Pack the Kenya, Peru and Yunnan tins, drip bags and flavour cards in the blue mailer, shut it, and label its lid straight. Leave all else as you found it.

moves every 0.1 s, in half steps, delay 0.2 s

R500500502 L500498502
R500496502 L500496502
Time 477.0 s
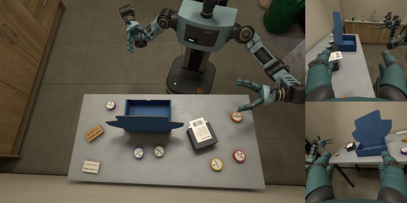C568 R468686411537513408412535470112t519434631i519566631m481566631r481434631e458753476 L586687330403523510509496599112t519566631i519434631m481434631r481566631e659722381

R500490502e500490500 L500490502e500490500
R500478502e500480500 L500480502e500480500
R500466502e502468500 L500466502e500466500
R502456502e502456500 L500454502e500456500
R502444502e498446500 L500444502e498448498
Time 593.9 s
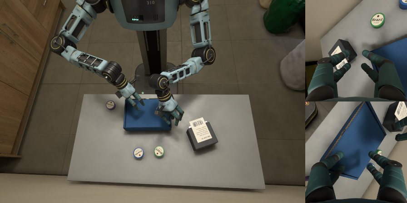C568 R464703330538586467558450435056t519464631i519536631m481536631r481464631e378660390 L512703307532576444422555531026t519521631i519479631m481479631r481520631e551683385

R488496474492450494500 L546504533484526464500
R488498474494450494500 L546506533482526464500
R488498474494450494500 L546508533482524464500
R486500474494450494500 L544510534482526464500
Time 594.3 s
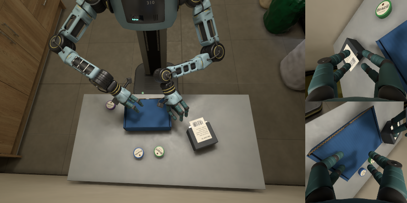C568 R461703326550584476571445456056t519464631i519536631m481536631r481464631e378660391 L519703312537563432440572535026t519521631i519479631m481479631r481521631e563683390

R488500476492452492500 L544510534484526464500
R488502476492452492500 L544512534484526464500
R490502480494458494500 L546514533484524466500
R490502484496466496500 L544516532482524466500
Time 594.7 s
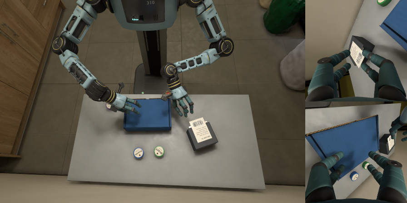C568 R459703321558581489578441479056t519464631i519536631m481536631r481464631e381661389 L527704317537548420462586534026t519521631i519479631m481479631r481521631e574682396

R494500490496478498500 L538514526484522470500
L528512522488518476500
L518508514492512484500
hold
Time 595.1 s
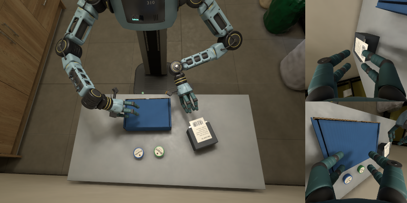C568 R458703319562579500579439497056t519464631i519536631m481536631r481464631e386662386 L534706322533533411483594529026t519521631i519479631m481479631r481521631e584679404

L504500504
hold
L500498502
hold
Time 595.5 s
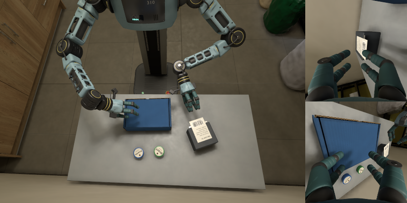C568 R458703318562579500579438499056t519464631i519536631m481536631r481464631e386662385 L536707323530527409491596526026t519521631i519479631m481479631r481521631e587677406

hold
hold
hold
L500498500
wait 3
Rt500508500i500492500m500492500r500508500 L502518492e496500492
Rt500512500i500488500m500488500r500512500 L506536482
Rt500512500i500488500m500488500r500512500 L510552472
